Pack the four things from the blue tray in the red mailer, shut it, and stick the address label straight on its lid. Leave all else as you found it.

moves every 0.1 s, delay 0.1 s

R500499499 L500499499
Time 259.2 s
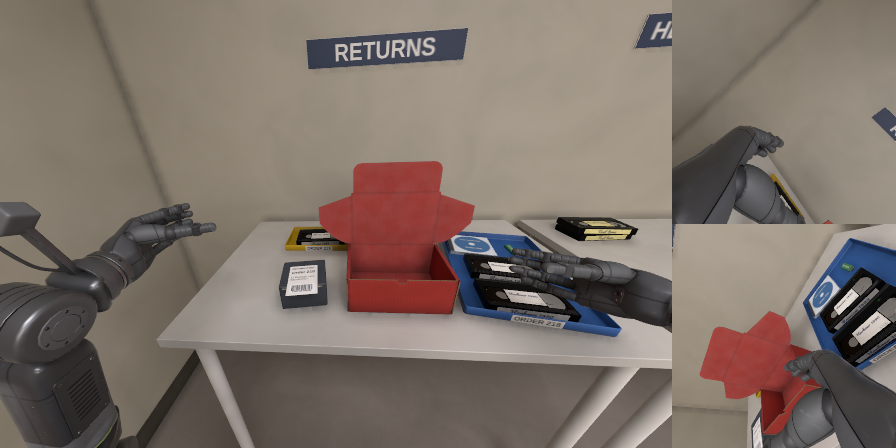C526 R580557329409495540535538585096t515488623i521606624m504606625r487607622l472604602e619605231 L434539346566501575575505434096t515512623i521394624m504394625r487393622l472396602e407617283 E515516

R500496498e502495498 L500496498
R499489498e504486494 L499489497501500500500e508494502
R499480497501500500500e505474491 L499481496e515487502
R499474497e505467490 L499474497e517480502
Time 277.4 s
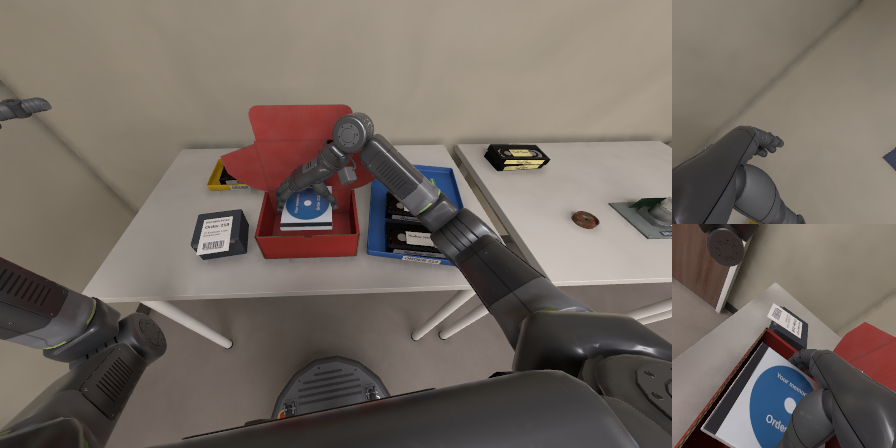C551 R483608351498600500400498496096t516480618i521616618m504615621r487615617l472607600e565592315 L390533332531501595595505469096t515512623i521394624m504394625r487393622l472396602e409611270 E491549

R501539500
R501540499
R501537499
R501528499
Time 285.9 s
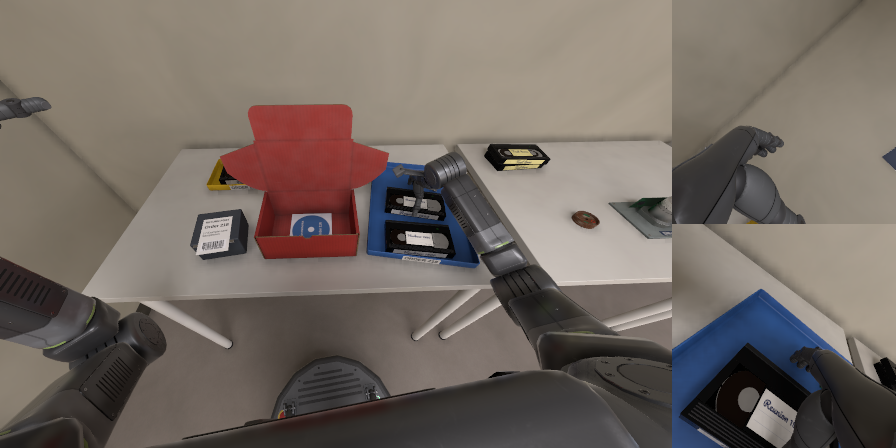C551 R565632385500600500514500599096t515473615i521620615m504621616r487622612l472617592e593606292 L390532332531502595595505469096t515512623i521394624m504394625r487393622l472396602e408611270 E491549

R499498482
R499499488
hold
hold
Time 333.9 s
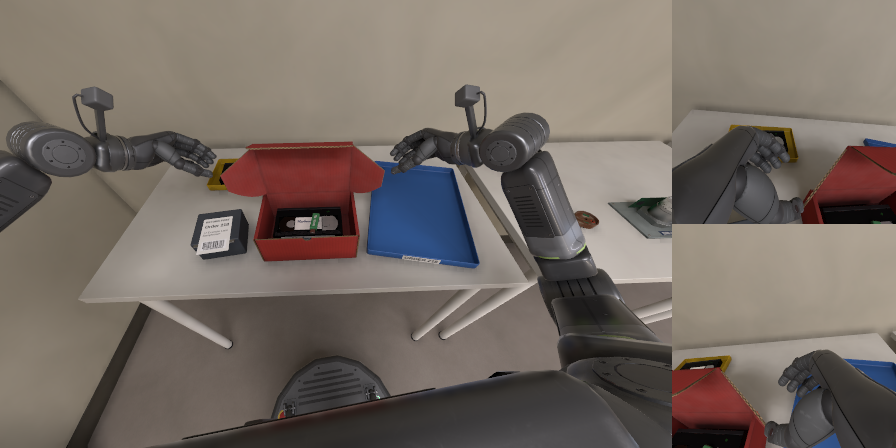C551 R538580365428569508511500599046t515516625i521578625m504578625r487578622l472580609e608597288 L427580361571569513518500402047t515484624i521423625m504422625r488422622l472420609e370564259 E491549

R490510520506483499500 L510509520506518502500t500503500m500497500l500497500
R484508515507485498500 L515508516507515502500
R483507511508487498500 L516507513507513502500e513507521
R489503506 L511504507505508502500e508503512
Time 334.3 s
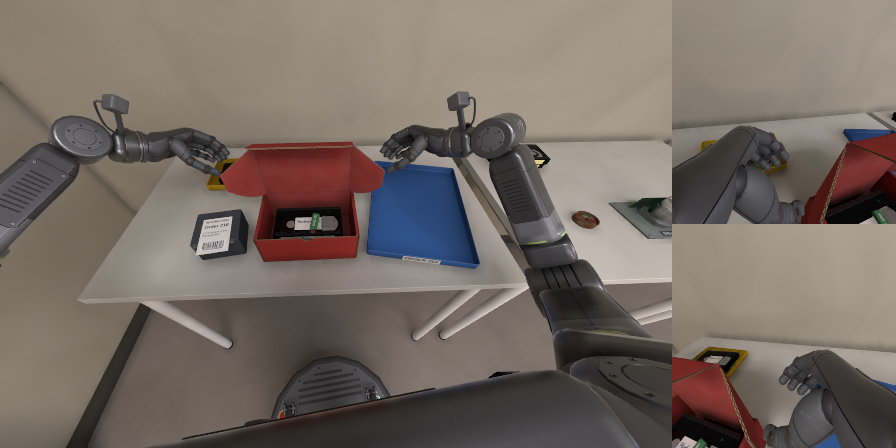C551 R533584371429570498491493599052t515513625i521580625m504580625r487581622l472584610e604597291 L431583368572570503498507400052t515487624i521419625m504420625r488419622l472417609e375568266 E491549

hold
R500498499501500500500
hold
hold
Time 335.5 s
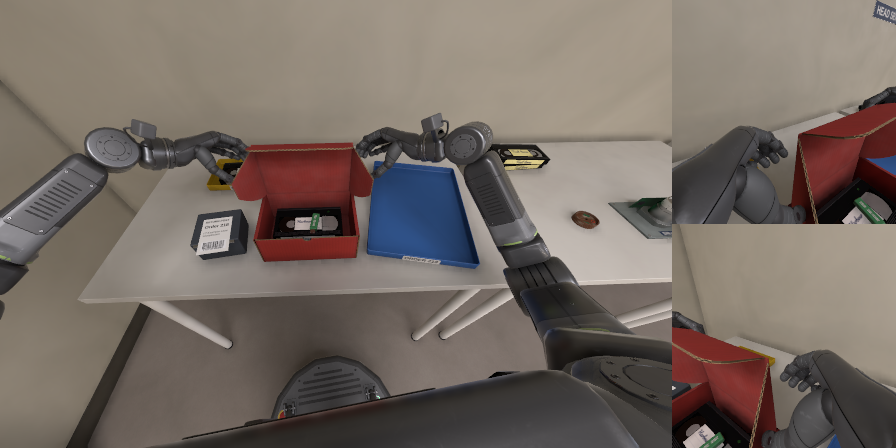C551 R518584367432573497468473591065t514506625i521586625m504586625r487587622l472589609e598601294 L446584363567574504477527406064t514493624i521414625m504414625r487413622l472412609e377572268 E491549

R473497491512489499500t501500500i499500500m500499500 L529497495511511502500i499500500m501500500
R482502488513491502500t501502500m500499500l500501500 L520502490513509499500t502499500m501500500l500501500
R491506482516493506500i500499500m500499500r500499500l500499500 L511506483516507496500t501497500i500501500m500501500r500501500
R499511478517494508500t501504500r500495500l500495500 L504511478518507494500t501493500i501503500r500506500l500506500
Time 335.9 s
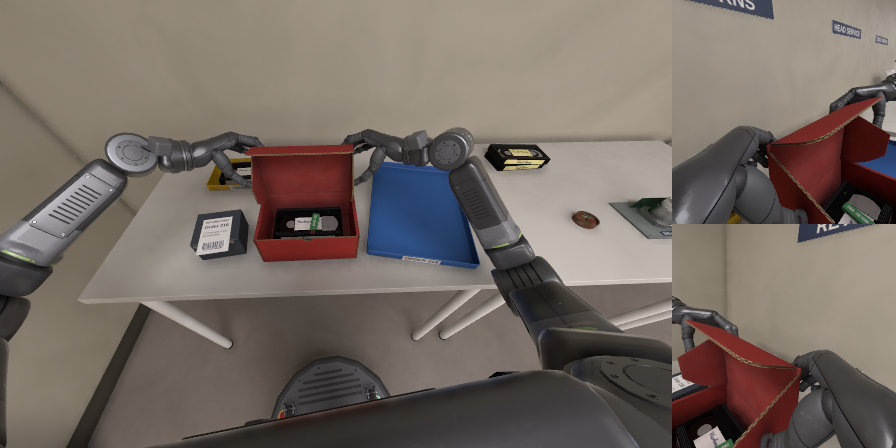C551 R509585363432574500455459579067t514505624i520587625m504586625r487587622l472589609e593603295 L456584360567574507463542417068t515496624i520413625m505414625r488413622l472411609e380576270 E491549

R502512477517493509500t501509500i500495500m500498500r500494500l500494500 L501512477518507493500t500487500i501506500m499503499
R502514479517492509500t501514500i500492500m500496500 L501514479518508492500t501484500i500509500m500504499
R502516481517491509500t501514500 L501516481518509492500t501488500i500508500m500503500e510537480
R502517483516490509500t501511499i500489499m500495499r500497500l500498500 L500518483517510493500t501493500i500508500m500504500r500504500l500504500e515536485
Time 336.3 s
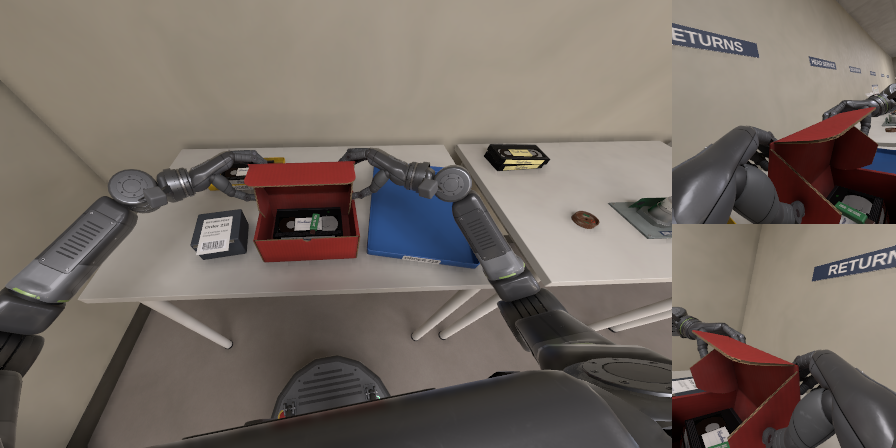C551 R509589355424564510455436562057t515512625i521585625m504583625r487582622l472583609e596611283 L456589353575564517461564434055t515486624i521416625m504417625r488419622l472417609e380589261 E491549

R502518486515489508500t501505499i500491499m500495499r500495500l500495500 L500519485516511494500t501497500m500504500r500505500l500505500
R502518488514489507500t501502500i500492500m500496500r500494500l500494500 L500518487514511494500t500499500r500505500l500505500
R501515489512490505500r500495500l500495500 L500515489512510495500r500504500l500503500
R501509493507494503500t499500500i500495500 L500509493508506497500t500499500l500502500
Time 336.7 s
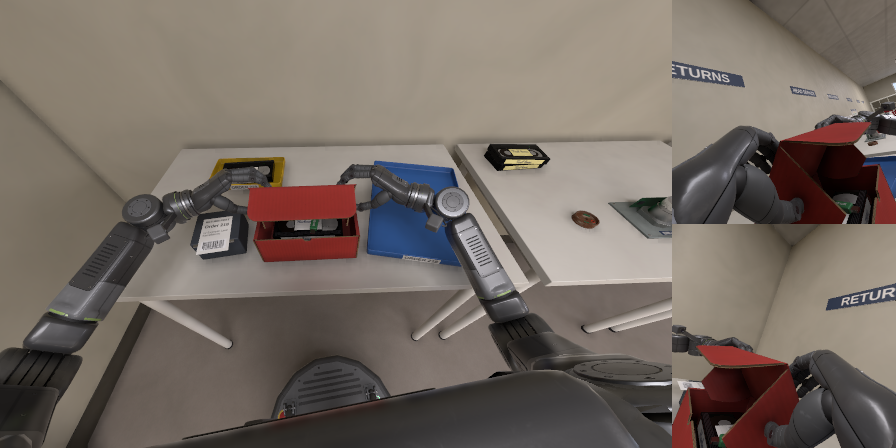C551 R509596350415552510455420539049t515515624i521581625m504578625r487575622l472577609e590621273 L456596347583552518459580457050t515485625i521420625m504421625r488425622l472423609e388604256 E491549

R500504497i500496500 Lt501500500i500502500
Rt500499500i500497500 L501500499
hold
Rt501499500i500498500 Lt500499500
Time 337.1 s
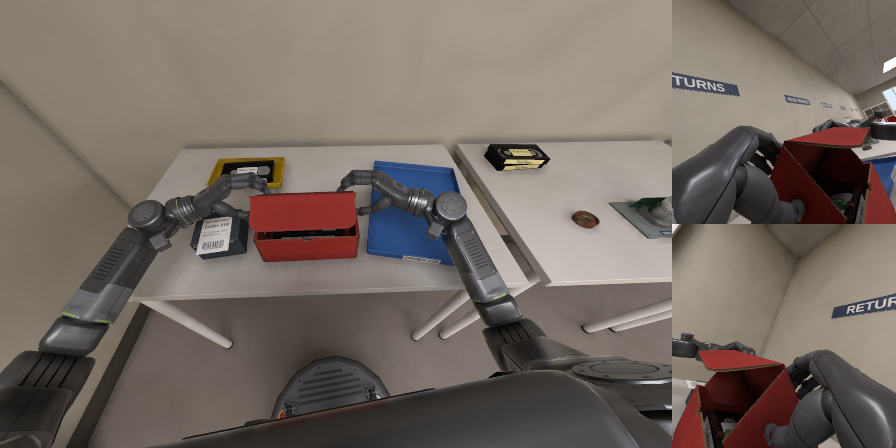C551 R509597349415551509455418536050t514514624i521581626m504578625r487574622l472576609e589621272 L456597346584551518459582460051t515487625i521420625m504421625r488426622l472424609e389605256 E491549

Rm500501500 Li500501500
R500499499500499499500 L501499499499500501500t500499500
R501497498497499494500t500501500i500499500m500501500 L499497498495501506500t501500500i500501500
R502494497493498488500t500499500i500501500r500501500l500501500 L498494497491502512500t500501500i500499500r500499500l500499500
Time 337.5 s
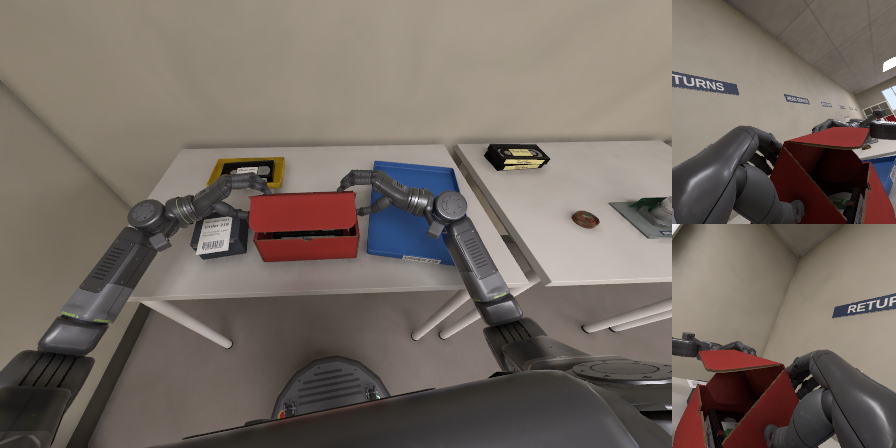C551 R509597349416554508452420537052t514513624i521581626m504578625r487574622l472576609e590620273 L456597346583554517457580458051t514487624i521420625m504421625r488426622l472424609e388604256 E491549

R503492496491498484500i500502500m500501500r500502500l500502500 L497492496489502516500t501501500i500499500m500498500r500498500l500498500
R504492496491498483500t501500500i500501500r500501500l500501500 L497492495489501516500m500499500r500499500l500499500
R504492496491498482500t501500500m500501500r500502500l500502500 L496492495489501516500t501500500m500498500r500499500l500499500
R503492496491499483500t500497500i500502500m500503500r500503500l500503500 L496493495489501516500t500502500i500498500m500497500r500497500l500497500
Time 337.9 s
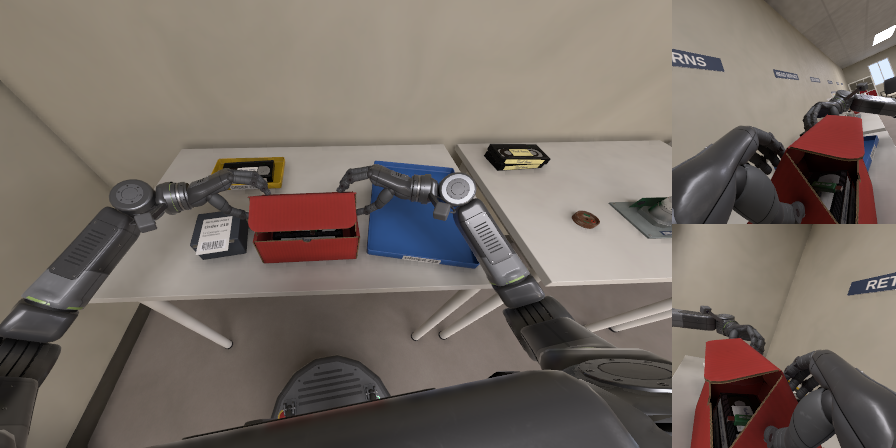C551 R511596347428570499437436544055t514512624i520584626m504579625r487576622l472577609e598612279 L455595344571570507442564450054t515488624i521418625m504420625r488425622l472422609e382594259 E491549

R501492496490501484500t500492500i500507500m500510500r500513500l500513500 L499492495489499516500t500508500i500492500m500491500r500488500l500488500
R499492495489504485500t501498500i501503500m500504500r500508500l501506500 L502492495488496515500t500502500i500497500m500497500r500491500l501494500
R497491495489506485500t501495500i501506500m500507500r500511500l501507499 L504491495488494514500t500506500i501493500m500494501r500489500l501494499e493472510
R496491495490507485500m500503500r500505500l500504499 L505491496488493513500t500503500l500495499e495473511
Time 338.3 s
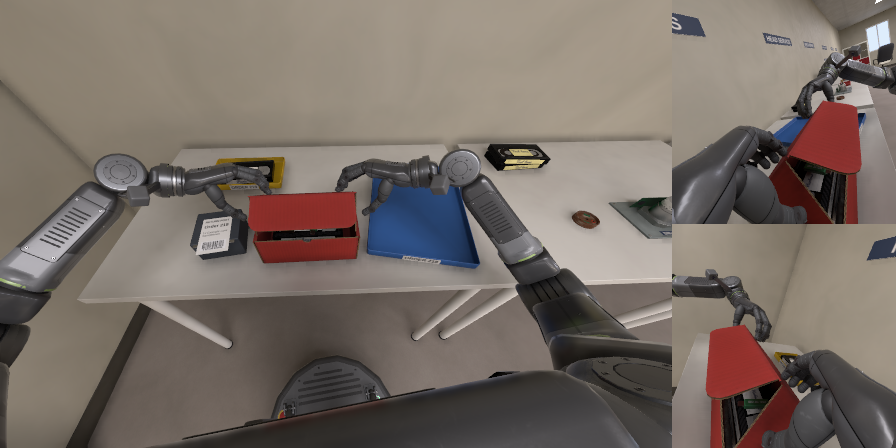C551 R512593345447584488426461555066t514507624i521590626m504586625r487586622l473585610e603600290 L454593342553585495432539438066t515493625i521411626m504414625r487414622l473414609e378581264 E491549

R496491496490507485500t500491500i500509499m500509500r500509500l500508498 L505491496488493513500t500509500i501490499m500491500r500491500l499490497
R496492496489507485500t500497500i500503499m500503500r500502499l500505498 L505492497487493513500t500503500i500497500m500497500r500497500l500498499
R495492496489508486500t500494500i500507499m500506500r500506499l500507497 L506491497488492513500t500507500i500496500m500493500r500494500l500494498
R495492496490508486500t500497500i500504500m500503500r500503500l499506498 L506492497488492513500t500503500m500496500l500497499
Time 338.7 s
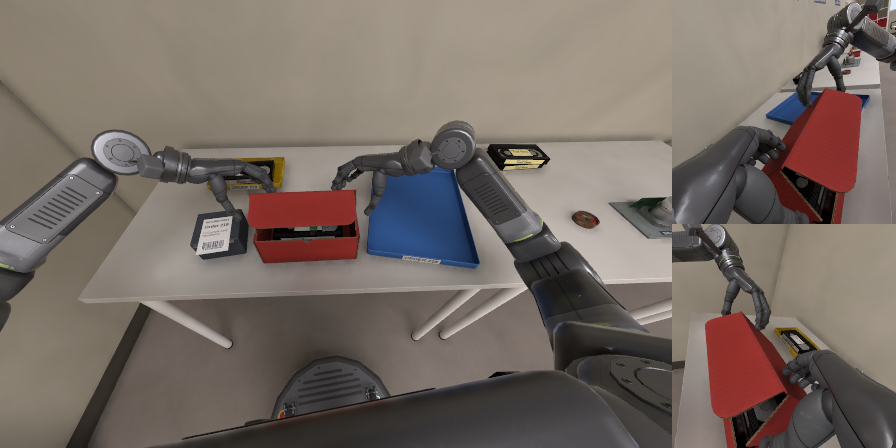C551 R511591344462590481426483565079t515501624i521597625m504593625r487593622l473591609e601594297 L455591341540590485433518428079t515499625i521403625m504407625r487407622l472407608e377574268 E491549

R496492496490508485500t500493500i500507500m500507500r500508500l499507497 L505492496488492513500t500505500i500496500m500494500r500494499l500494498
R496492496489508487500i500502501l499505497 L505492496488492512500i500498500
R494493497489511492500i500498501 L507493497488489507500
R492495497490514497500l500502499 L508495498489486502500t501501500r500499500
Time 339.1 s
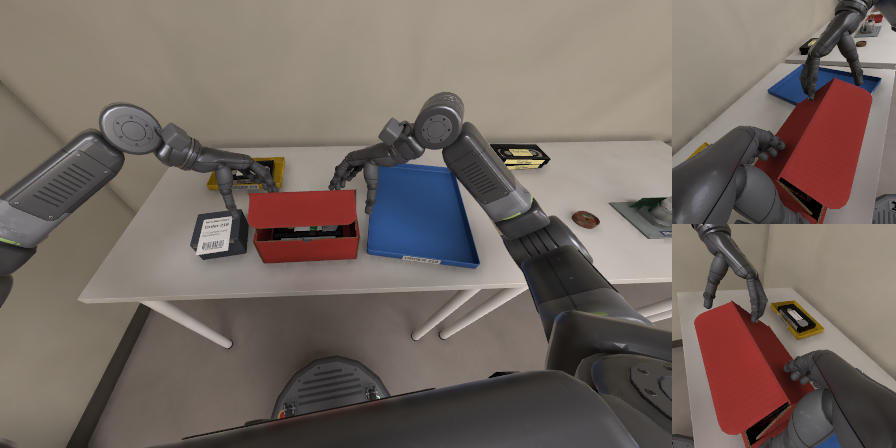C551 R509588342476592470435508575092t514494624i521602625m504600625r487601621l472599605e594585307 L457588339527592473443492418090t514505625i521400625m504401626r487400621l472402606e381565276 E491549

R492496497490516500500i500498500l501499501 L509496498490484499500
R492496496491516501500t501501500i500502499m500499500r500499500l500505498 L509496497491484498500t500499500i500502500m500501500r500502500l500499500
R492498496494516502500i500501499l500502499 L509498497494484497500t500496501i500503501
R491500496498516503500t500504500m500496500r500496500l500498501 L509499498499484497500t500491501i500505501m500502500r500504500l500502501
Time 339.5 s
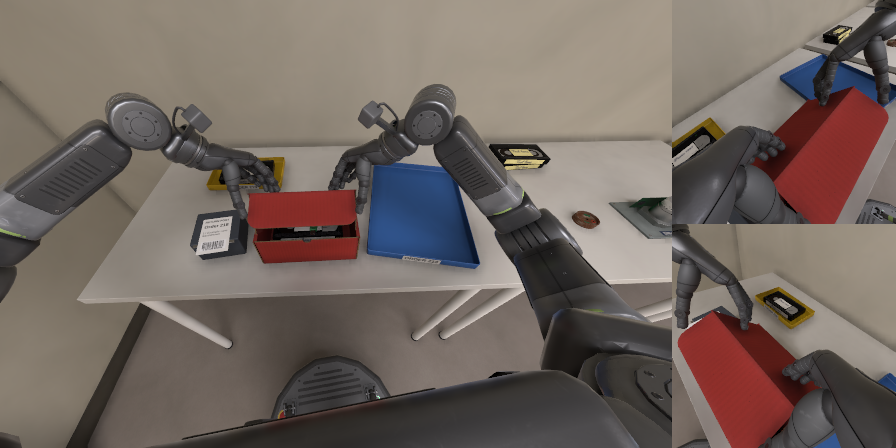C551 R505587341468588465453517587089t515494624i520597627m504599625r487600621l472602603e592585309 L460587339536588469462483409088t515504625i521401625m504401625r487402621l472401605e381564277 E491549

R490502497503515503500t500502500i501504499m500499500r500496500l500496502 L510502498504484498500t500487501i500507501m500504500
R491503497507513503500t500505501m500499500l500496502 L510503498507486498500t500496500i500502500m500502500r500504500l500504502e494501492
R494504497511508503500t500506501i500504499m500499500 L506505498511492498500t500499500i500501500m500501500r500504500e492503488
R498505498513502503500t500507501i499500500m500497500r500498500l500499500 L502506498514499498500t500499500i500501500m500502500r500505500l500504502
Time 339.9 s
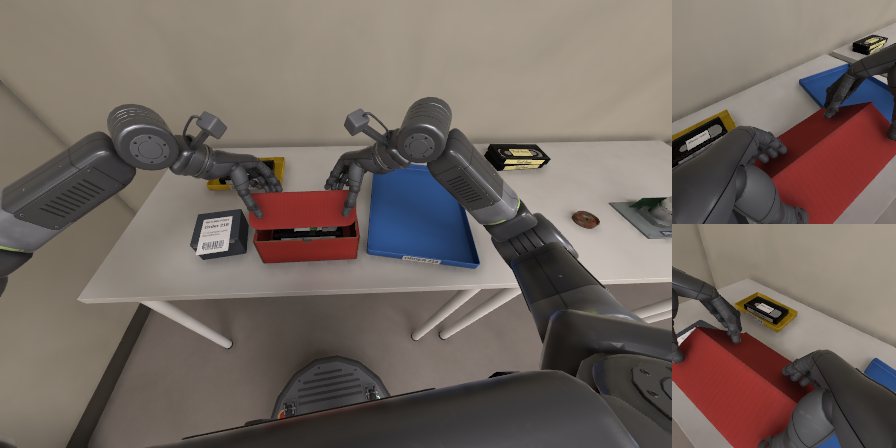C551 R502588341460588476468510594085t515498625i521599626m504598625r487597621l472596606e591587308 L464588339542589481478490403076t515496626i521406626m504403625r487405621l472405607e380564276 E491549

R500507498515498503500i500499500 L501507498515502499500r500502501
R501508498516497502500 L501507498516503499500r500502501
R501508498517497502500t500503500i500499500r500498500l499501500 L500508498517503500500i500501500m500502500
R501507498517497503500m500499500l499502499 L500508498517503499500
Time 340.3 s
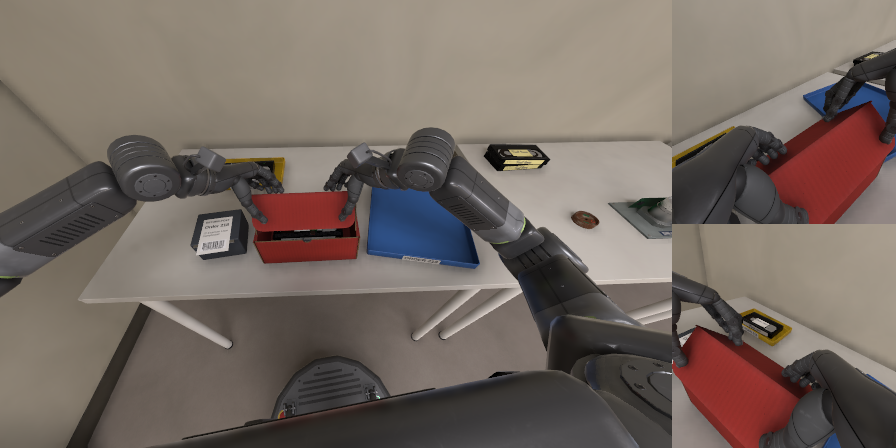C551 R502591342457590494466490593077t516503625i521595627m504595625r487595621l473592608e595591303 L464591339544590499476511403074t516495626i521408626m504405625r487408622l472408608e377568270 E491549

R501508498517497504500 L500508498517503499500t500498500
R501509498517496504500t499502500i500503499m500499500r500498500l500501500 L500509498518504498500i500501500l500501500
R501511497518496504500m500499500 L500510497519504498500
R502512497518496505500 L499512496519504497500i500501500m500501500
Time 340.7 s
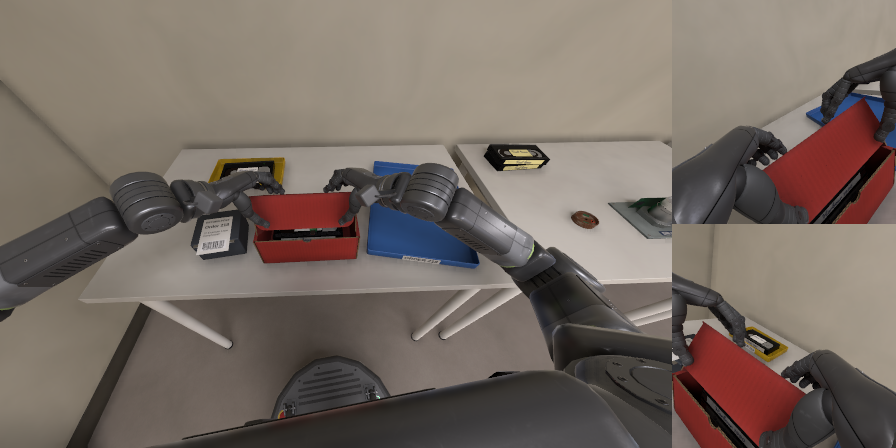C551 R502594342453587513463467587073t516505625i520593628m504594625r487593621l472595607e601596296 L464594340546587518472534410072t516494626i521408626m504407625r487409622l472409608e374572263 E491549

R502515494518496506500i501503499m500499500l500499501 L499515494518504497500t499499500i500502500
R502517492516496505500 L499518492516503496500l500501501
R502516492510498504500m500499500 L500515492m500501500
R501511493503500502500t499501500r500499500 L500511493t499498500
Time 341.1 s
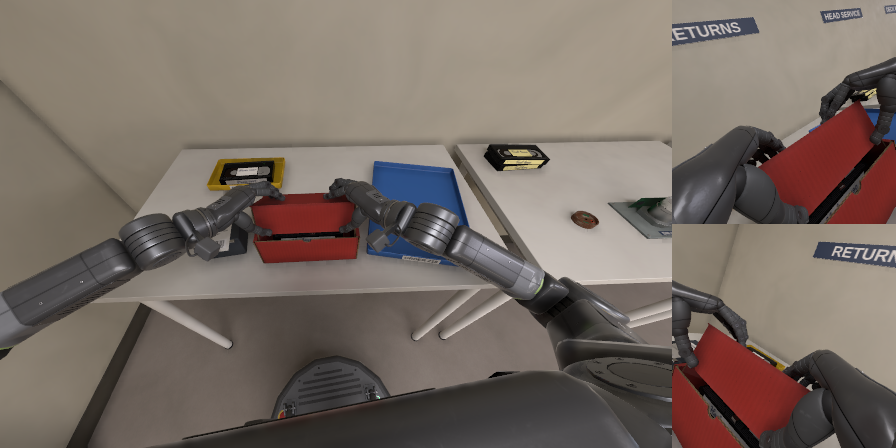C551 R502601340445578530462445574072t516506625i521593628m504593625r487592621l473592608e607603281 L464600337551578536470555422071t516494626i521408626m504408625r487409622l472409609e372581251 E491549

R501505495496502499500 L501505495496499500500
R500502496491503497500i500502499 L500502496492497501500
R500500496490503497500i500502499 L500500496489497502500i500503500m500501500
R501500495489503497500t500501500i500502499 L501500495489497502500
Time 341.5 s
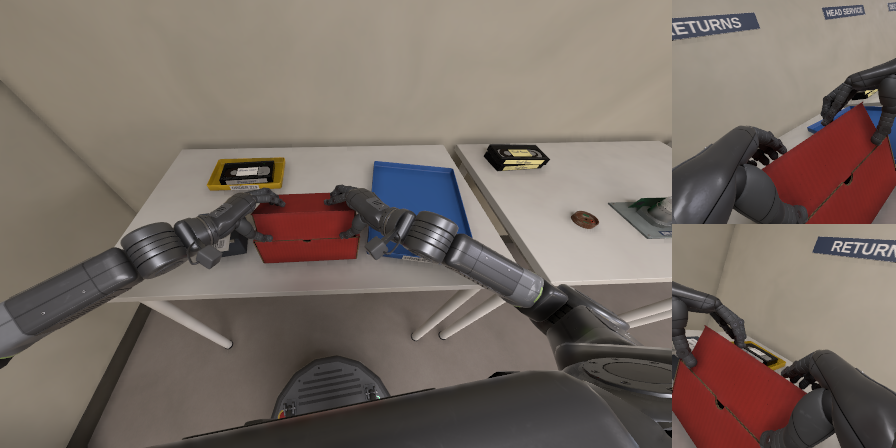C551 R502602338448581526463451579072t515506625i521593628m504593625r487591621l473592608e607604281 L464602336550581532472550418070t515492626i521408626m504408625r487409622l472410609e372581251 E491549

R501503494490503497500t500501500i500502499 L501503494489497502500
R500507493490503497500i500503499m500499500 L501507493490497502500t500499499m500502500l500501500
R500511492492502498500 L501511493492498502500r500500499
R501513493494501498500 L501513493494499501500t500499500i500502500m500503500l500501500
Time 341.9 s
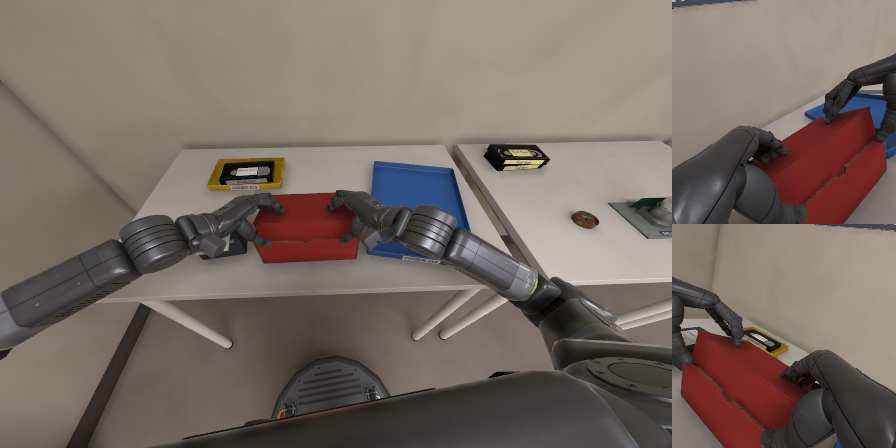C551 R502605335452586516465464586071t515507625i521592628m504594625r487593621l473592608e604604284 L464605333546586521474536410067t515491625i521411626m504408625r487408622l472411609e372580254 E491549

R501513495496500499500t500501500i500503498l500501500 L500513495496500501500t500506500i500498500m500502500r500501500l500496499e500499501
R500511497497500499500i500503498 L500511497497500501500i500499500m500502500
R500510499t500502500i500503498m500499500 L500509499t500505499m500502500r500502500l500498499
R500509499498499499500t500503500i500503498m500498500 L500509499498501500500i500500499
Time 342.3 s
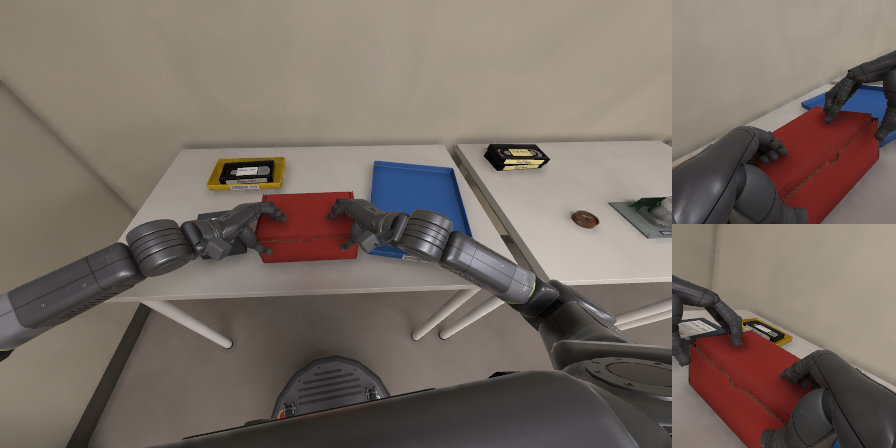C551 R502609334453587513464468588069t515508625i521591628m504593625r487593621l472593608e604605283 L464609331545587518474532409071t515496625i521410626m504409625r488407622l472408608e372579254 E491549

R500506499t500504499i500502498 Lr500503500
R500502500t500505499i500501498m500498500r500497501 L500502500499500500500l500501501
Rt500507499i500498498m500497500 Ll501501501
Rt499491499i500501498m500501500r500498500
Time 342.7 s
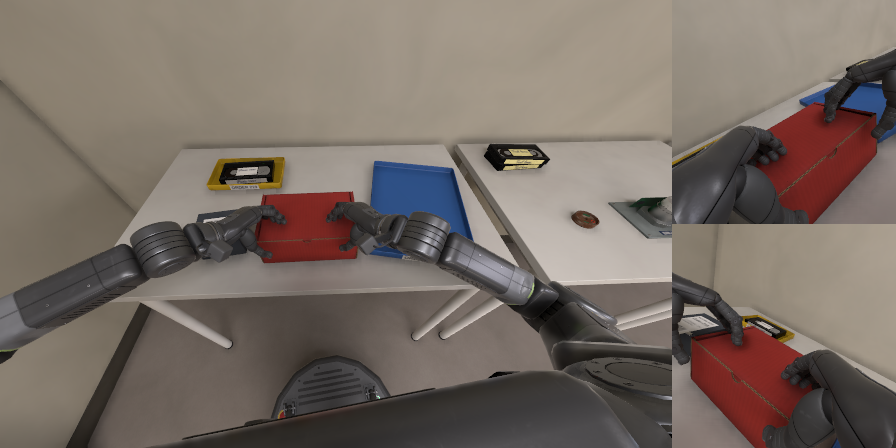C551 R503611333453588511463469588063t516513625i521591627m504590625r487593621l472593608e604605283 L464611331545588516474531409072t515497624i521410625m504410625r488409621l472408608e372580254 E491549

Rt499489500i500500499m500501500 Ll500499500
Rr500498500
Rt500496500
R502494500 L498494499501499500500
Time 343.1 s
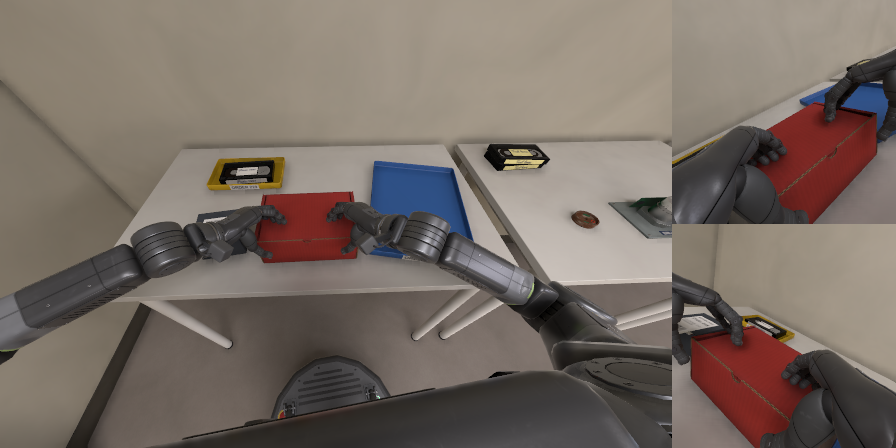C551 R503611333453588511463469588072t515503624i521591625m504591625r488592621l472593608e604605283 L464611331545588516474531409072t515497624i521410625m504410625r488409621l472408608e372580254 E491549

R506483500 L492484497502498501500
R510474504501497497500t500505500i500495500m500495500r500495500l500492501 L484475494505495502500
R511475509503493493500t500511500i500490500m500489500r500490500l500486501 L479473490509493503500m500499500r500499500
R511480515505489490500t500512500i500488500m500488500r500488500l500486501 L476478489512490504500t500494500i500507500m500505500r500505500l500507501
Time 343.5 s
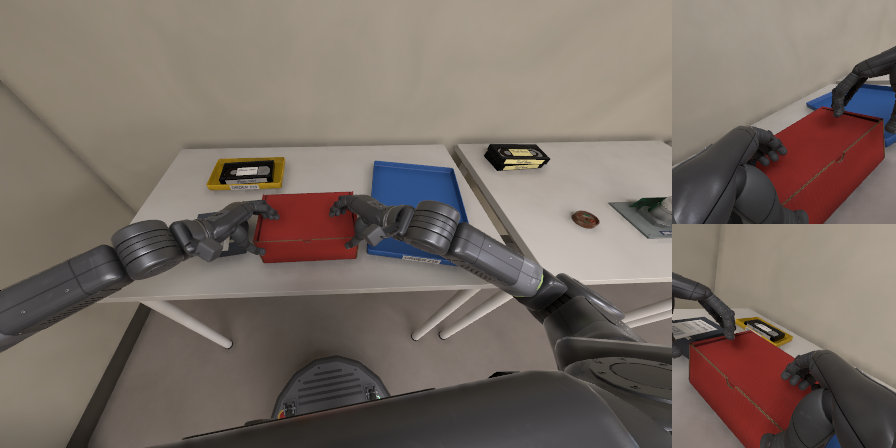C551 R505604334455589511460470587067t515505624i521588625m504588625r488588622l473587609e606602285 L460604330543588522477534409072t515497624i521410625m504410625r488410621l472408608e371577251 E491549

R510487517506487488500t500511500i500488500m500488500r500488500l500488500 L475488492513488505500t500488500i500512500m500511500r500511500l500513501
R509491518507486487500t500510500i500488500m500488500r500488500l500488500 L476495497514487505500t500487500i500513500m500512500r500512500l500513500
R508493517507485487500t500510500i500488500m500488500r500488500l500489500 L477499502514487505500t500488500i500513500m500512500r500512500l500511500
R507493517506485487500t500510500i500489500m500489500r500489500l500495500 L478499505515487506500t500490500i500512500m500512500r500512500l500506500
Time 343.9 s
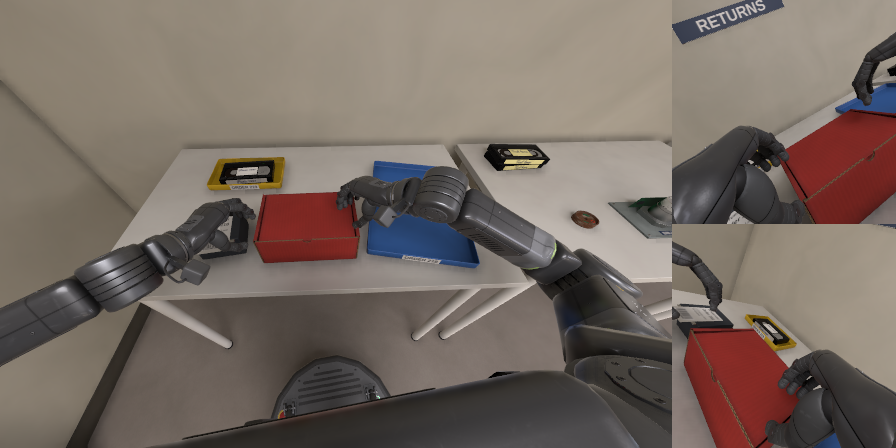C551 R509600341469594512441471575038t515519624i521572626m504572625r488572622l472570609e608592292 L449600328532584544489550414049t515485624i521423625m504421625r488421622l472422609e367576241 E491549

R508493518506486487500t500510500i500494500m500495500r500495500l500497500 L477500506515487506500t500491500i500504500m500505500r500505500l500505500
R508494518506486487500t500503500i500496500m500496500r500496500 L478501504515487506500t500498500i500504500m500505500r500505500l500505500
R508494517507486487500t500504500 L478504500515488505500t500497500m500503500
R508493516507486487500t500503499i500497499 L480509492515487505500t499500500i499500500m500501500l500502500e503511484
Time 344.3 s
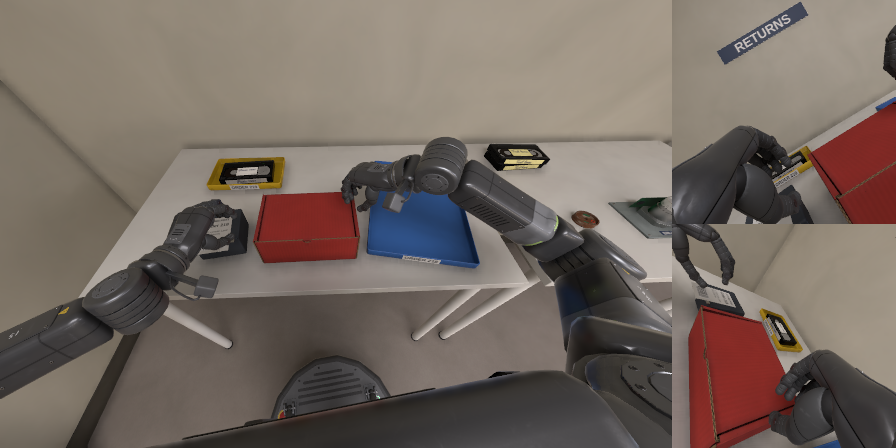C551 R513598348483598515423478560020t515528624i521563626m504564625r488564622l472566609e607585298 L440600331516575565499565424032t515477624i521431625m504430626r488430622l472429609e368580234 E491549

R508493516507486487500t500501500i501500500 L481514482515487506500t500494499i500502500m500502499e504511480
R508494517506486487500t500501500 L484520474515487506500t500498500i500501500m500501500e506515478
R508494517506486487500i500501500 L486526470515487506500t500496500i500502500m500502500
R507494516507486487500 L488529471514488505500t500500501i500499500m500501500
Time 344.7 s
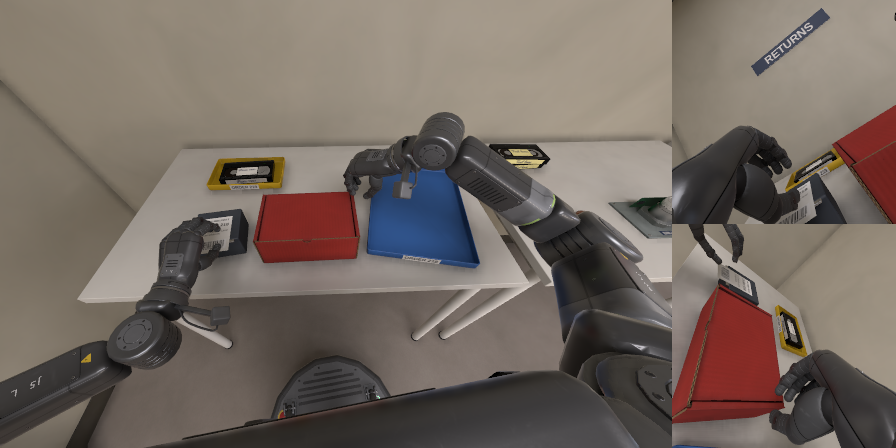C551 R517595355497598522410488542017t515530624i521563625m504563625r488563622l472566609e605580303 L432606324499561580506579440026t515474624i521433625m504432625r488432622l472430609e369584226 E491549

R507494514506487488500 L490528477512489505500i500499500
R506496511505490491500 L493522486509492504500t500501500
L497512494505496502500m500499500
hold
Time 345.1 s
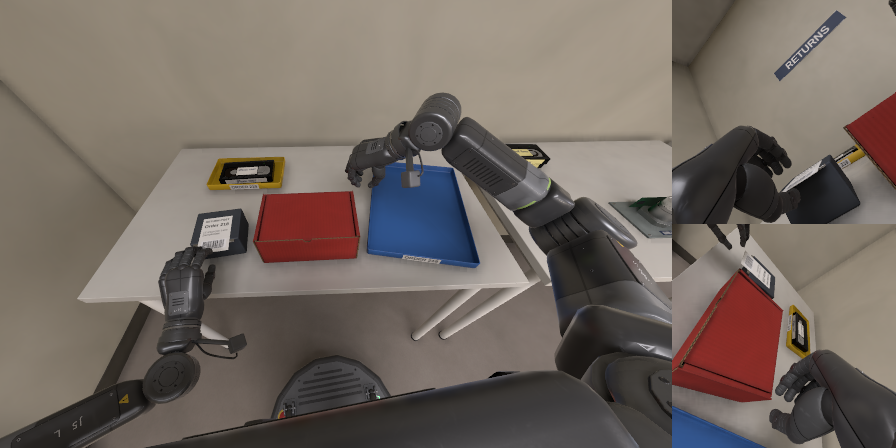C551 R520593361508595529403500526017t515531624i521563625m504563625r488563622l472566609e602576307 L427615316485547587508588453026t515474625i521432625m504433625r488432622l472430609e374592220 E491549

R500499500500500500500
hold
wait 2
L498502510t500497500i500503500m500503500r500503500l500503500
L497504518t500495499i500502500m500501500
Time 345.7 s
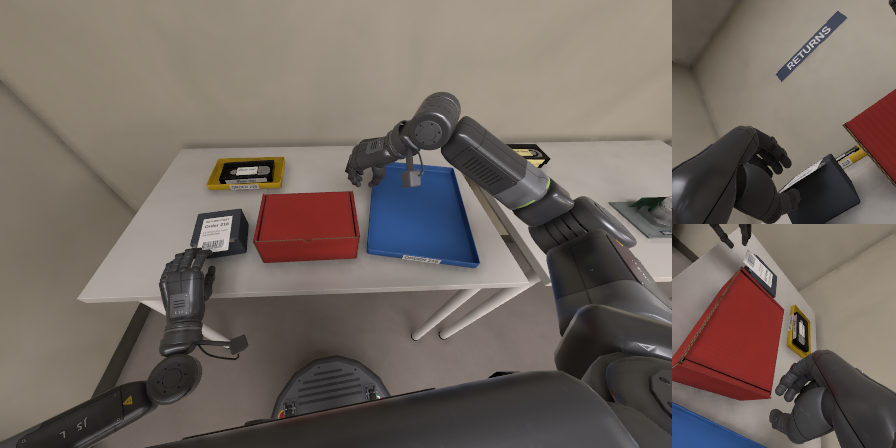C551 R520593361508595530403500526017t515531624i521563625m504563625r488563622l472566609e602575307 L427616316484547587509588454027t515474624i521432625m504432625r488432622l472430609e375594220 E491549

L496504522t500498500m500502500r500502500
L496503519t500497500i500501500r500501500
L497502517t501492498i500504499m500502499
L498501514t500499500i500501500m500501500
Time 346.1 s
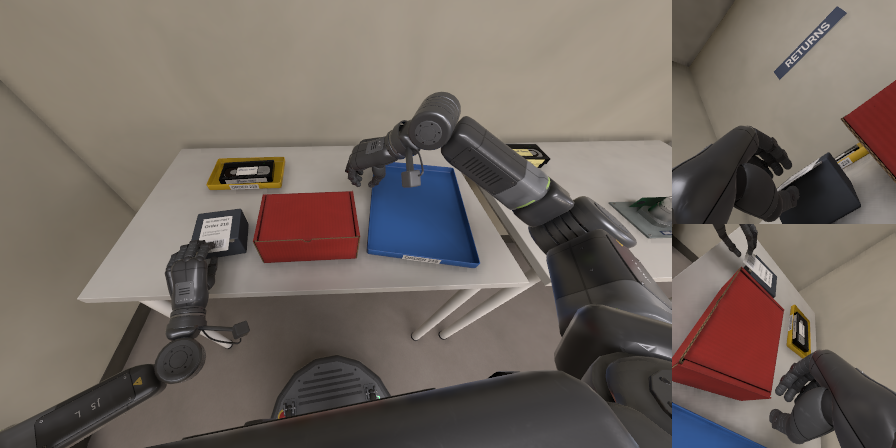C551 R519593361508595530403500526017t515531624i521563625m504563625r488563622l472566609e602575307 L426617323484547587509588454021t515470624i521434625m504434625r488434622l472433609e376596222 E491549

L499500509t500503500
hold
L500499500
Lt500499500i500502500m500502500r500503500l500503500
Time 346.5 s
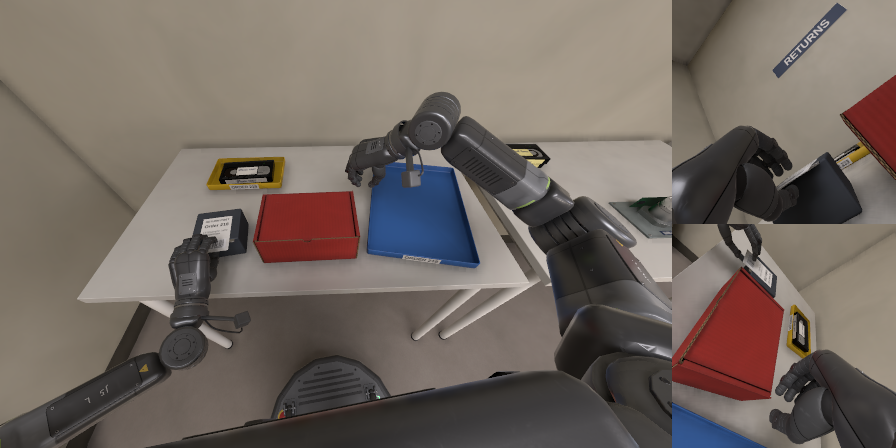C551 R519593361508595530403500526017t515531624i521563625m504563625r488563622l472566609e602575307 L425618327484547587509588454020t515470624i521435625m504435625r488435622l472433609e377598224 E491549

Lt500497500i500504500m500505500r500505500l500505500
Li500504500r500505500l500505500
Lt500497500i500504500m500505500r500505500l500505500
Lt500497500i500504500m500505500r500505500l500505500
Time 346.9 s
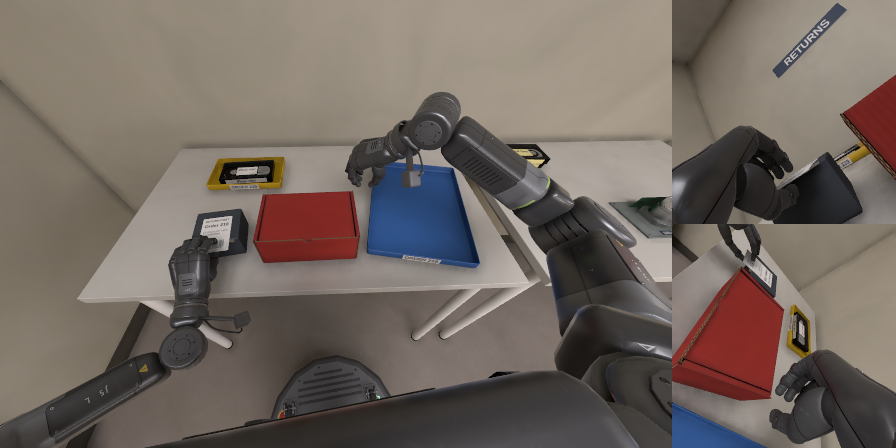C551 R520593361508595530403500526017t515531624i521563625m504563625r488563622l472566609e602575307 L425618327484547587509588454014t515468624i521439625m504440625r488440622l472438609e377598224 E491549

Li500504500m500505500r500505500l500505500
Lt499497500i500505500m500505500r500505500l501505500
Lt499497500i500505500m500505500r500505500l501505500
Lt500497500i500505500m500505500r500504500
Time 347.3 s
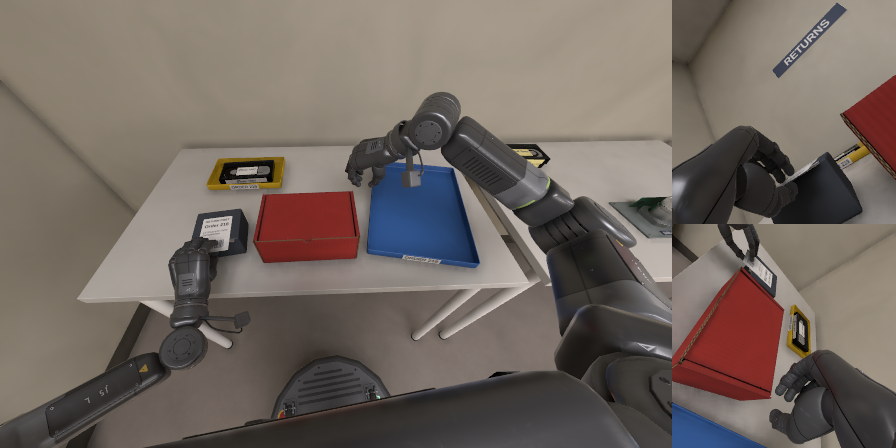C551 R520593361508595530403500526017t515531624i521563625m504563625r488563622l472566609e602575307 L425618327484547587508588454005t515465624i521444625m504446625r488446622l472444609e377597224 E491549

Lt500497501i500505500m500503500l500502500
Lt501498499i500501499m500501499r500504500l500504500
Lt501491497i500504498m500502498
Lt502486494i499507496m501504497
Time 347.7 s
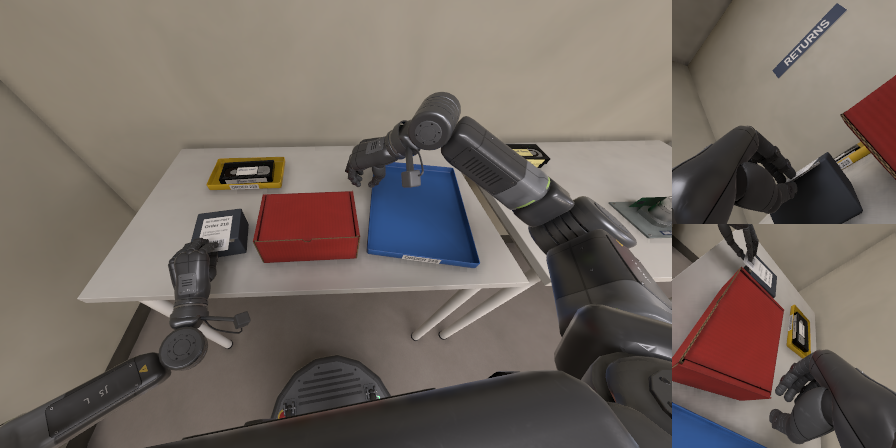C551 R519593361508595530403500526017t515531624i521563625m504563625r488563622l472566609e602575307 L425618327484547587508588454001t515464624i521448625m504448626r487450622l472449609e377597224 E491549

Lt501485495m501505498r501503498
Li499507497r501504498l500501500
Lm500505498
hold
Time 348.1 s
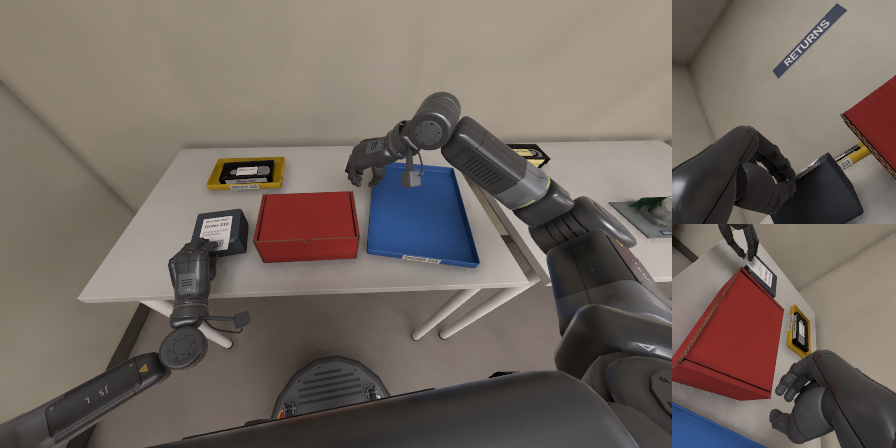C551 R519593361508595530403500526017t515531624i521563625m504563625r488563622l472566609e602575307 L425618327484547587508588454000t515461623i520449624m505448625r488450622l472451609e376597224 E491549

Li500507497
Lt501486495
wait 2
Rt500505500i500496500m500495500r500495500l500495500 L501494497
L501487495
Rt500505500i500496500m500495500r500495500l500494500 L502479493e492487500
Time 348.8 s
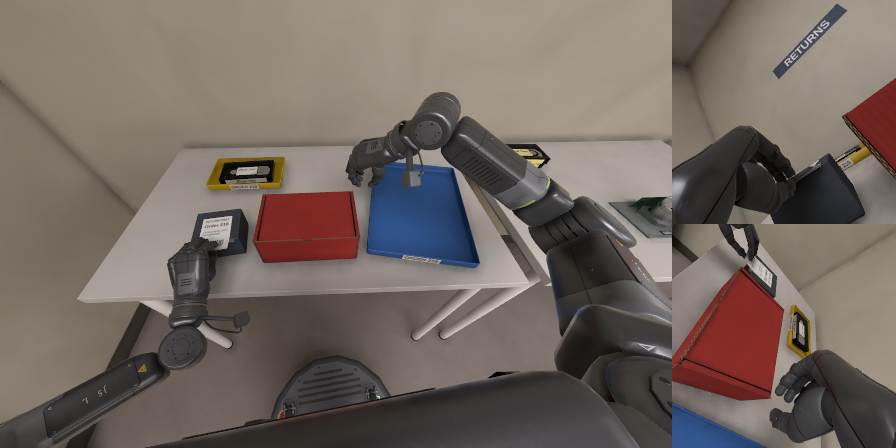C551 R520594361508595529403500526010t515534624i521560625m504559625r488559622l472562609e602575307 L425615326484547587508588454000t515460623i521449624m504449625r488451622l472451609e376596223 E491549

Rt500505500i500496500m500495500r500495500l500494500 L502474494
Rt500504500i500496500m500495500r500495500l500494500 L502467497
Rt500504500i500496500m500495500r500495500l501494500 L505463500
Rt500505500i500495500m500496500r500496500 L513461507500501500500
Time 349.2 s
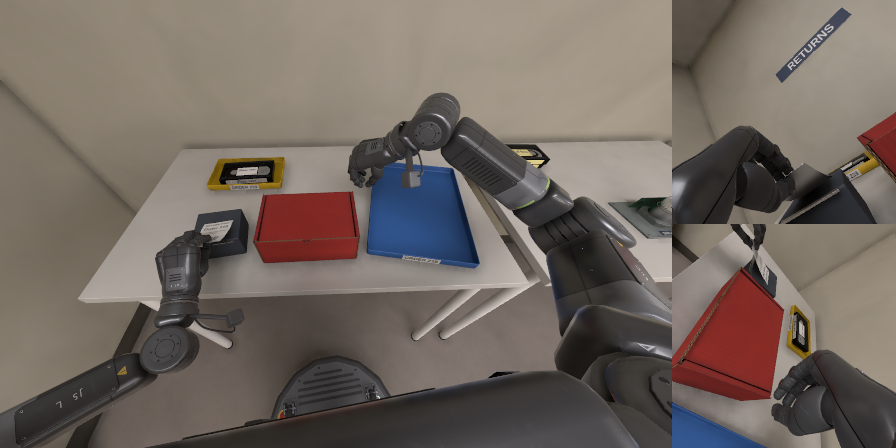C551 R519594361508595530403500526001t515539624i521556625m504554626r487554622l472556609e602575307 L426606325484547587508588454000t515460623i521449625m504449625r488454621l472451609e374593224 E491549

Ri500495500 L523462513500502500500
Rt500503499i500499499m500498499 L533465520501503500500e516524534
Rt501508497i500496498m500497498 L541470523501504500500e524530543
Rm500498499 L548478522500504500500e533534547
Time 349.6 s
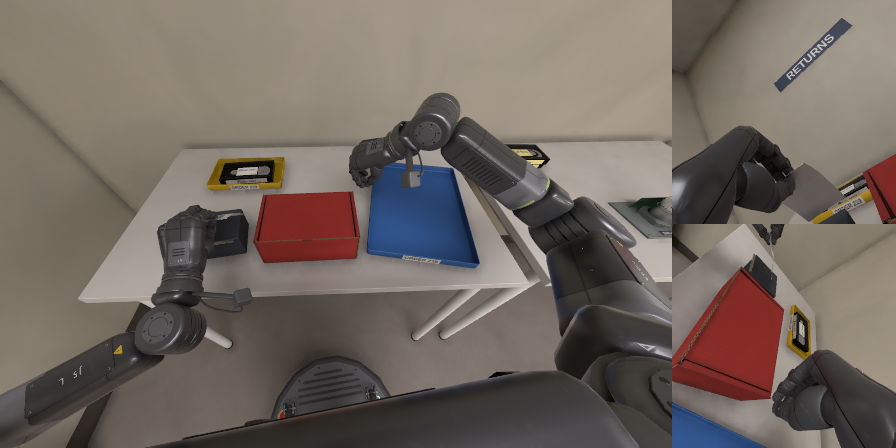C551 R520594361508595530403500526000t515542624i521553625m504550625r487551622l473553609e602575307 L438590332487547588507588454000t515460623i521449625m504449625r488454620l472451609e379600237 E491549

Rt500504499i500497500 L553486518500504500500e541535545
L556493514500503500500e546532542
L556499512500503500500e548528537
L556502512500503500500e549523533
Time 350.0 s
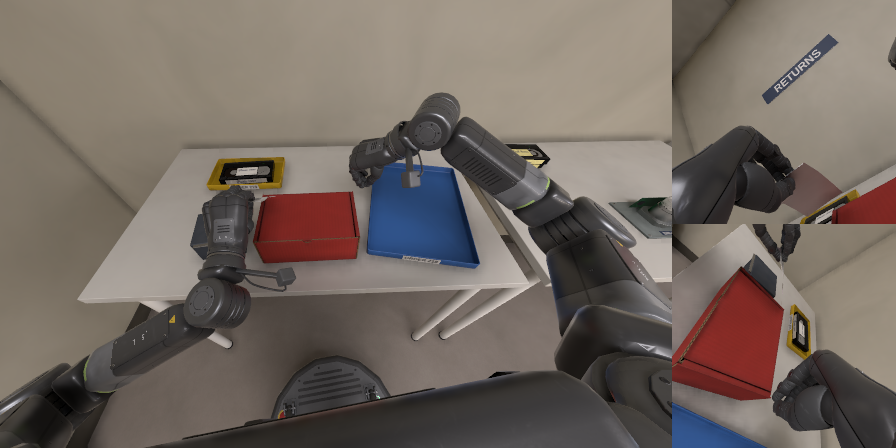C551 R519594361508595529403500526000t515542624i521553626m504550625r487551622l473553609e602576307 L457587338491547588505588453000t515460623i521449625m504449625r488454620l472451609e391610250 E491549

R499499499 L555503513500503500500e548519530
R491500499t500500499i500501499m500503500r500503500l499503500 L550506511500503500500e544514524
R482502499t500494500i500508500m500508500r500508500l500505500 L543510508500503500500e536511516
R473504498t500489500i500510500m500512500r500508499l500508500 L528517503e522509503
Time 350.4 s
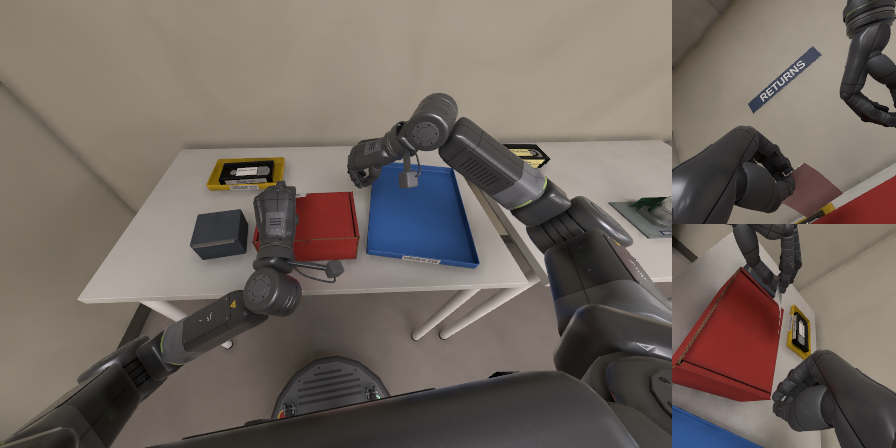C551 R517594361508595529403500526000t515542624i521553625m504551625r488553622l472554609e601575307 L478589343494547588503588453000t515460623i521449625m504449625r488454620l472451609e410618262 E491549

R470504498r500509500l500507500 L513522497e508507493
R469505497l500507500 L503524493
R470504497l500505500 L500522491
R471504497t500499500 L499518490t500489496m500505498
